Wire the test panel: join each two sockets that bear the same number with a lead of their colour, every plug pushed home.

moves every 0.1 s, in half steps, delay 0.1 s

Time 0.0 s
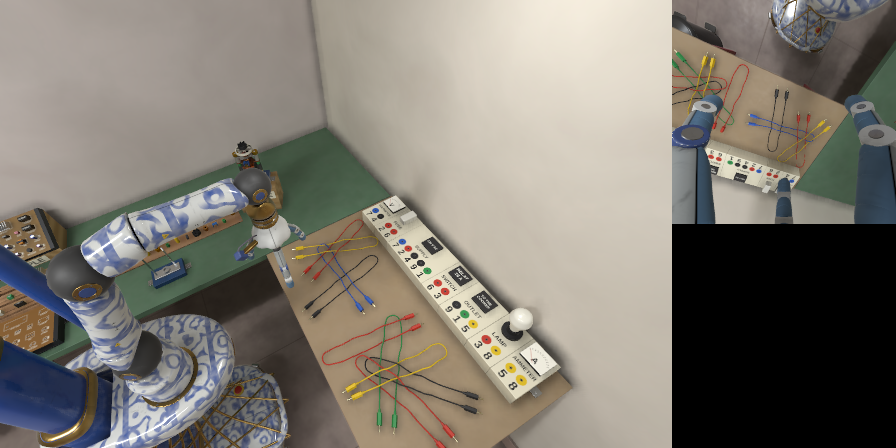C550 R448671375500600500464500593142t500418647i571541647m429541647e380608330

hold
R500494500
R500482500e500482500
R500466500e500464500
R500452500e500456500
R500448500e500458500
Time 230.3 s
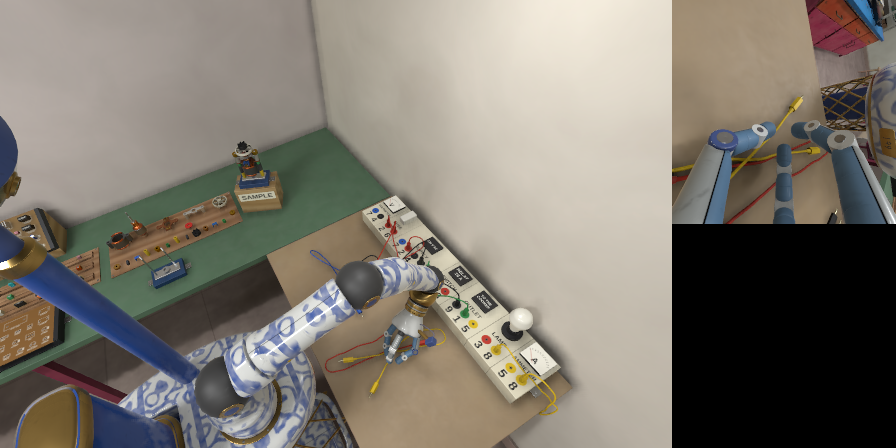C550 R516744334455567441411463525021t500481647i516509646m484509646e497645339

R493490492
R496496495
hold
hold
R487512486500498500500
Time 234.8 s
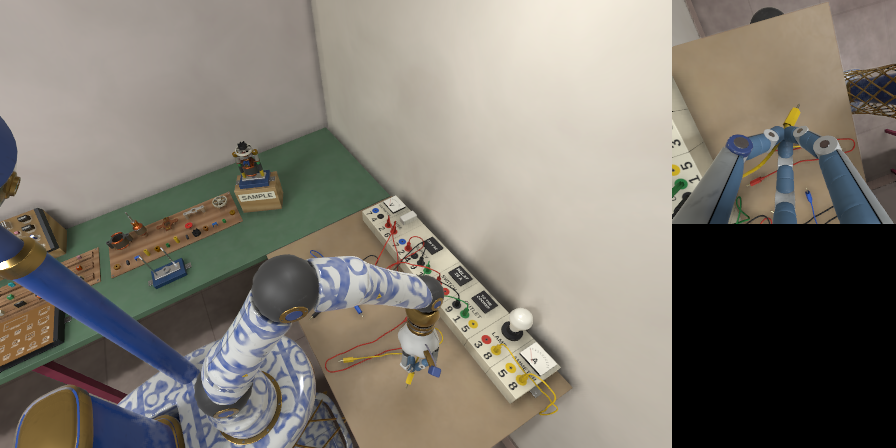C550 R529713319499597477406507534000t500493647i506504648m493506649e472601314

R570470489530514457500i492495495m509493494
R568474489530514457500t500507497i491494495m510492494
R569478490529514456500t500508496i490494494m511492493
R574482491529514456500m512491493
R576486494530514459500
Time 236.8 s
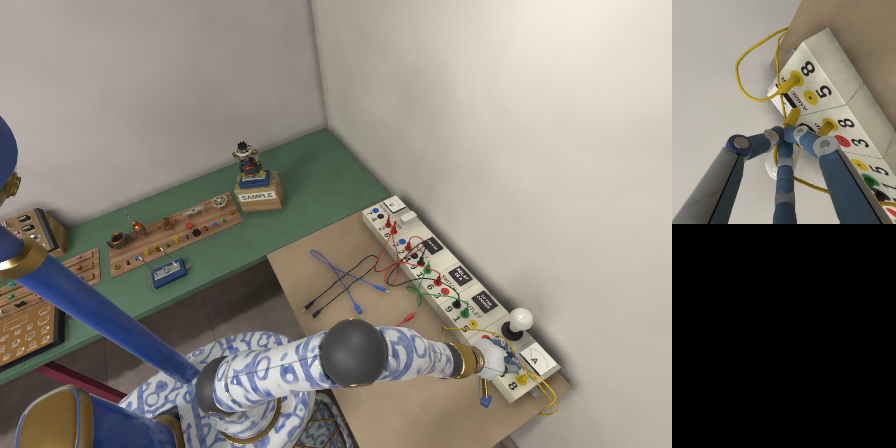C550 R589724325578560519451540577000t500493647i506504647m493506649e495621297

hold
R500504496503500506500
R500506491506498515500
R501508489508498518500
R500510491507498516500
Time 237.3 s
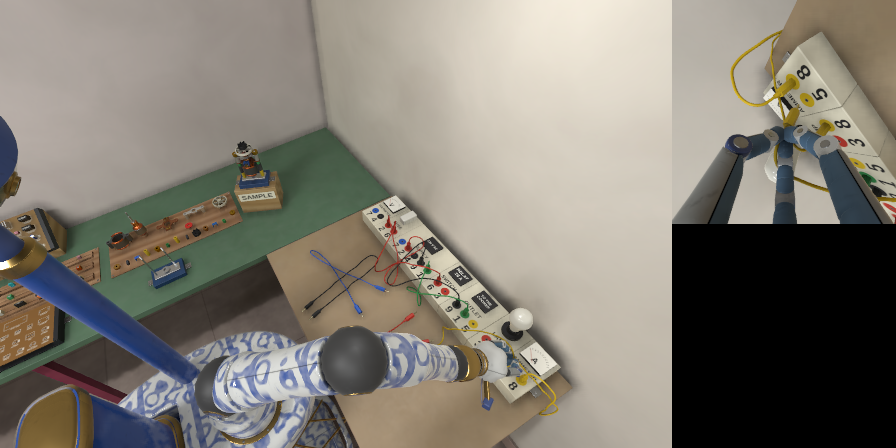C550 R589725323573565521447535578000t500493647i506504647m493506648e495621294

R501506494505498512500
R502504497503498506500
hold
hold
hold
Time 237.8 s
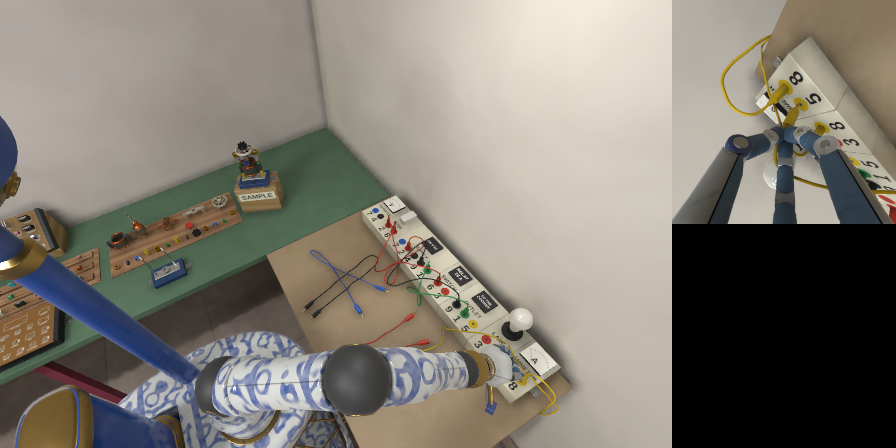C550 R589727323568569524444528578000t500493647i506504647m493506648e496623289

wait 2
R503498499501500510500
R505496498503500520500
R505494498503500515500
R504496500502498508500
hold
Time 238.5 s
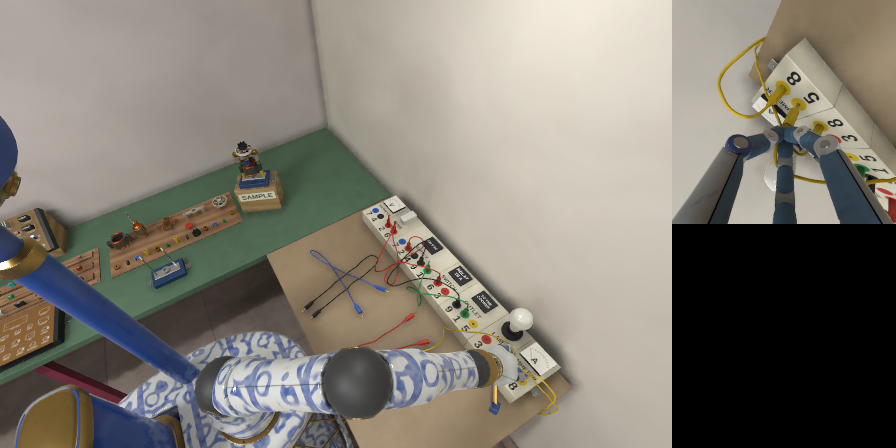C550 R590727322561575525442521578000t500493647i506504647m493506648e496623287

hold
hold
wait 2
R501500503
R503502504
R503504504
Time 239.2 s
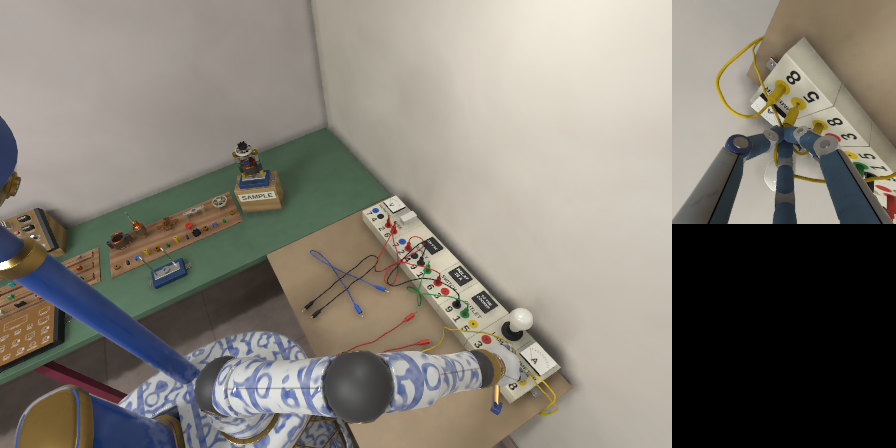C550 R590727323560575526441520578000t500493647i506504647m493506648e496624287

R503502504
R504502505499502502500
R506504506500502504500
R506506501498500508500
R504506497497500510500
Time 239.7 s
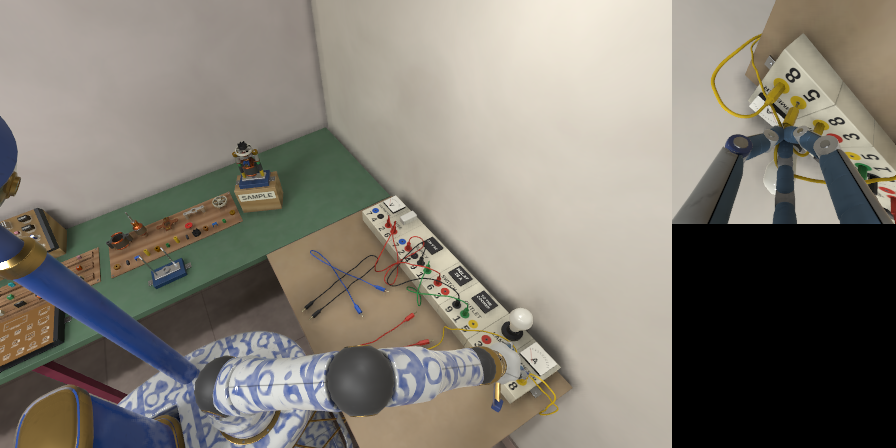C550 R591728324559577526441519579000t500493647i506504647m493506648e497625289

R501502498499500506500
R503502499500500504500
Rt500506497i493495496m508493495
Rt500506498i493496497
Ri493495496
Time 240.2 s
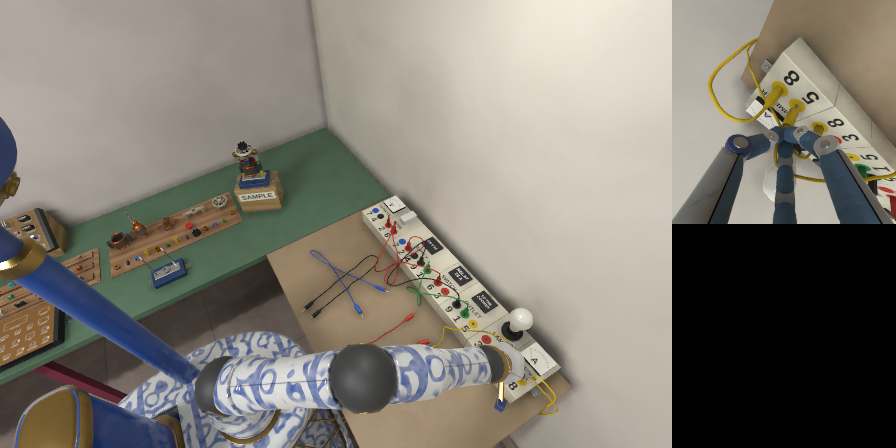C550 R592728324555580525440517578000t500493647i506504647m493506648e498626290

Rt500507497i492495495m509493494
Rt500509496i489493494m512491493
R500506500t500513493i484491490m517488489
R500510500t500515491i482489487m520486486
R500512500497500501500i482489487
R500514500495498504500
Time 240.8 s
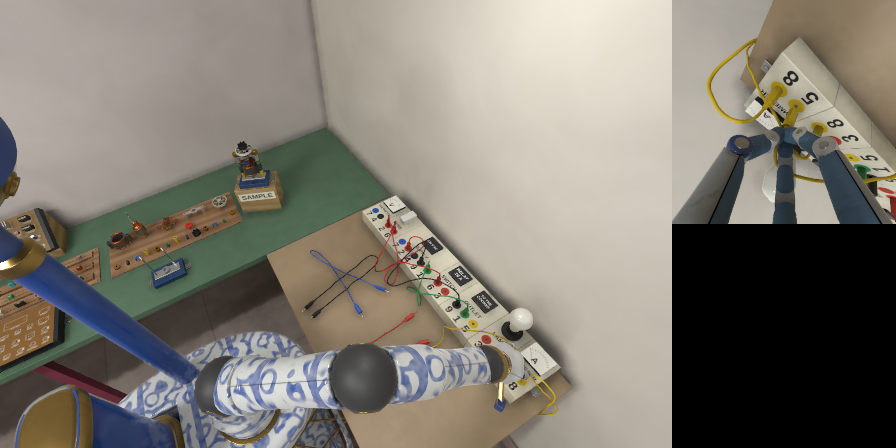C550 R592729324555580525440517578000t500494647i504504647m494506648e498626290

R502514501487496511500
R503512504480496516500
R502512505477496517500t500514492i483489488m519488487
R503516504480498516500t500510495i488492492m514491491
R502522501488498509500t500507497i492495495m510494494
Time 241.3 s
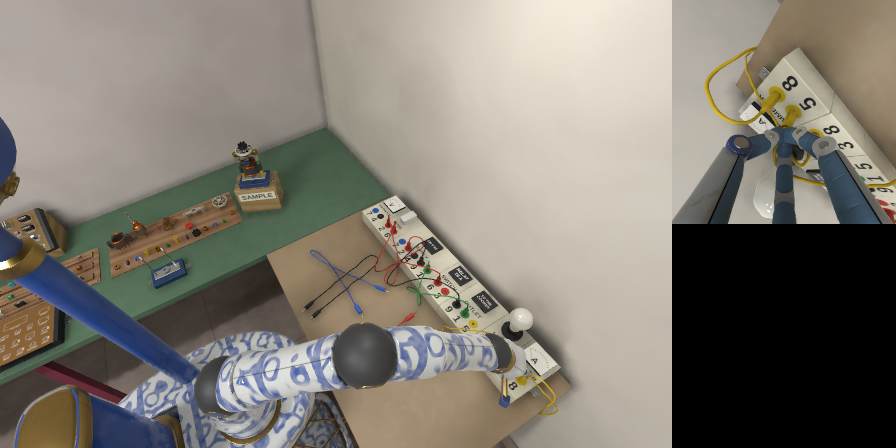C550 R592730324547587516436521574000t500494647i504503647m494504648e499627299

R500526500495500504500
R503530499
R503534502
R503532502
R500528500
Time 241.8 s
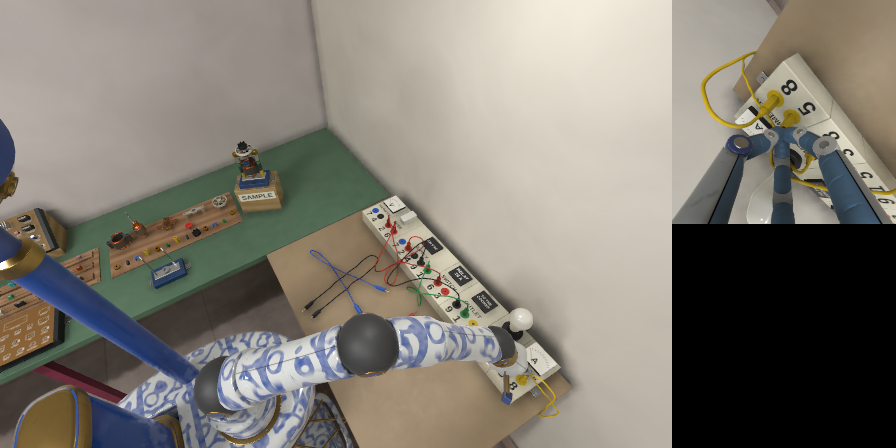C550 R593732324544589511435523573000t500493647i505504647m492502648e501630303

hold
hold
R500514500
R500502500
R500500500t500503497i496497496m507499496
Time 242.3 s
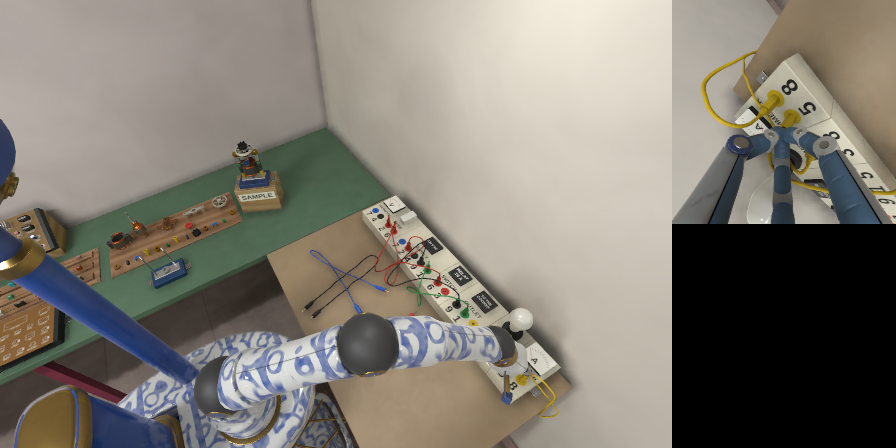C550 R593732324544589511435523573000t500493647i505504647m492502647e501630303

R498498499t500495498i505501498m499503498
R497492498t500490499i510505499m493507499
R496486500t500489500i510505500m493507499
R496488500m492505500
Rt500498501m494504501
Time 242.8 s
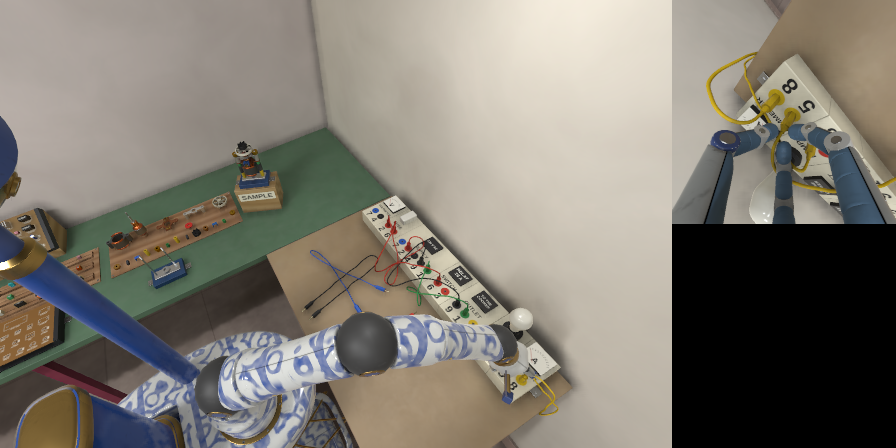C550 R592730324543590511435522573016t500482646i513508646m487508646e500628303

Rm495503501
Rt500501500
Rm498502501
Rm499501501
R499496502m500501501
R488476500m501500501
R472452501499500502500
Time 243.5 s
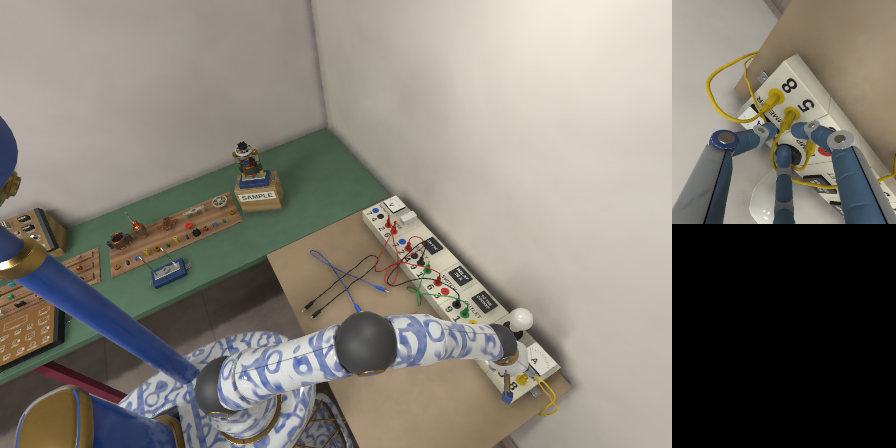C550 R591729324543590511435522573022t500482647i516509646m482511647e498626303

R450440504499500511500m501499500
R429444509497502521500m502498499e456446512
R417460513494504531500
R410474519494504540500
R410486519494506544500
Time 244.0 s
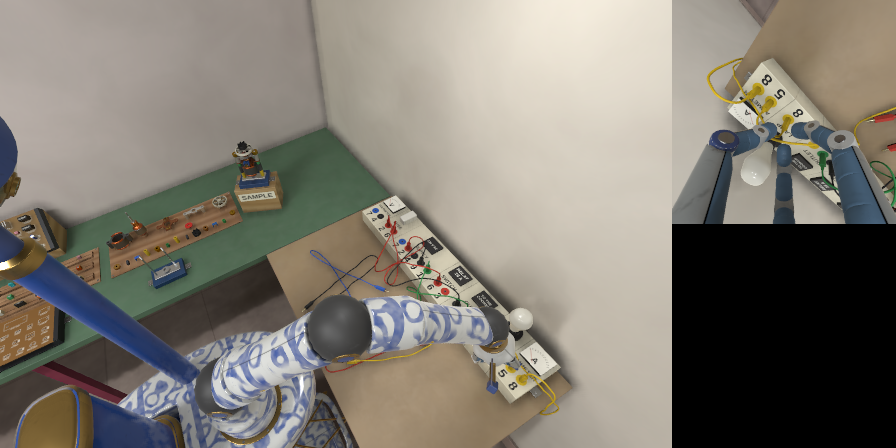C550 R576717326530595508434515573021t500482647i516509646m484510647e490615305

R412494518493506546500
R416500520492506548500
R419506519492506548500
R420512517492506551500
R420516517492506551500
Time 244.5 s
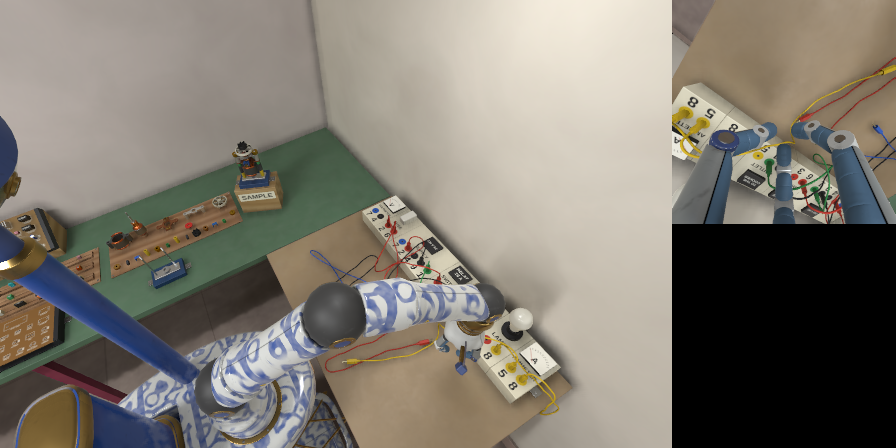C550 R551715331490599501436493577020t500482647i516509646m484509647e489615309

R420520517493506549500
R418524516493504549500
R418532516493504546500
R418540516494506544500
R419552514494506544500
